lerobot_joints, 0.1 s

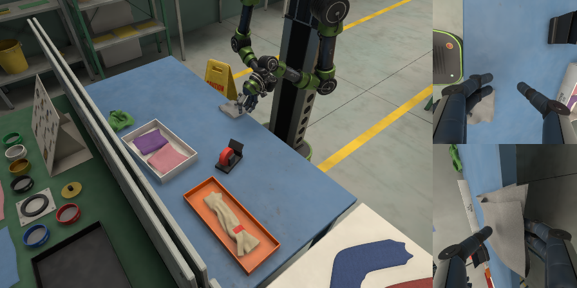R joints -81 -23 101 -102 -83 -76, 345 -12 2, 87 0 -50, -50 0 -87, 43, tips 0 -30 145, 12 30 146, -12 31 146. L joints -26 -17 139 -27 -70 -154, 428 129 107, 30 2 -95, 95 6 30, 40, tips 0 29 145, 12 -28 147, -12 -28 146. Torso joints 578. Base. Camera 1140 888 944, -40 -57 -72, -80 60 -3
{"right_j1.pos": -80.5, "right_j2.pos": -23.3, "right_j3.pos": 101.1, "right_j4.pos": -102.1, "right_j5.pos": -83.3, "right_j6.pos": -76.1, "right_grip.pos": 34, "right_thumb_x.pos": 0.0, "right_thumb_y.pos": -29.9, "right_thumb_z.pos": 144.7, "right_index_x.pos": 11.5, "right_index_y.pos": 30.3, "right_index_z.pos": 146.0, "right_middle_x.pos": -11.5, "right_middle_y.pos": 30.8, "right_middle_z.pos": 145.8, "left_j1.pos": -25.6, "left_j2.pos": -17.3, "left_j3.pos": 138.9, "left_j4.pos": -26.5, "left_j5.pos": -69.8, "left_j6.pos": -153.6, "left_grip.pos": 32, "left_thumb_x.pos": 0.0, "left_thumb_y.pos": 29.4, "left_thumb_z.pos": 145.3, "left_index_x.pos": 11.5, "left_index_y.pos": -28.2, "left_index_z.pos": 147.1, "left_middle_x.pos": -11.5, "left_middle_y.pos": -27.8, "left_middle_z.pos": 146.3, "t1.pos": 577.9, "forward.pos": 0.0, "left.pos": 0.0, "turn_left.pos": 0.0}

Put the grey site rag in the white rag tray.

{"right_j1.pos": -81.0, "right_j2.pos": -23.4, "right_j3.pos": 101.4, "right_j4.pos": -102.0, "right_j5.pos": -83.7, "right_j6.pos": -76.4, "right_grip.pos": 28, "right_thumb_x.pos": 0.0, "right_thumb_y.pos": -22.9, "right_thumb_z.pos": 143.7, "right_index_x.pos": 11.5, "right_index_y.pos": 24.3, "right_index_z.pos": 146.0, "right_middle_x.pos": -11.5, "right_middle_y.pos": 24.8, "right_middle_z.pos": 145.8, "left_j1.pos": -25.6, "left_j2.pos": -17.3, "left_j3.pos": 138.9, "left_j4.pos": -26.5, "left_j5.pos": -69.8, "left_j6.pos": -153.6, "left_grip.pos": 32, "left_thumb_x.pos": 0.0, "left_thumb_y.pos": 28.5, "left_thumb_z.pos": 144.5, "left_index_x.pos": 11.5, "left_index_y.pos": -27.9, "left_index_z.pos": 147.0, "left_middle_x.pos": -11.5, "left_middle_y.pos": -28.2, "left_middle_z.pos": 146.7, "t1.pos": 577.9, "forward.pos": 0.1, "left.pos": 0.0, "turn_left.pos": 0.0}
